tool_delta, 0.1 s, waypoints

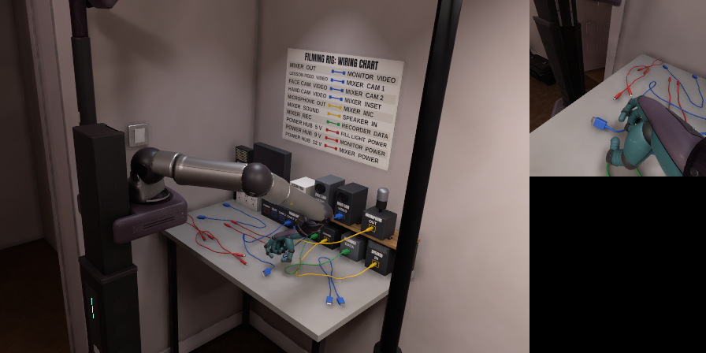R 81 816 1372, -22 91 -34, -84 0 54, 18, tips 17 24 107, 17 70 108, 6 44 74, -10 40 66, -21 39 59. Base. Camera 858, 2 34 94, 100 -5 0

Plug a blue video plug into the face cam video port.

R506506513500500500501t500500500i500501500m500500500r500501499l500500500 B500500500
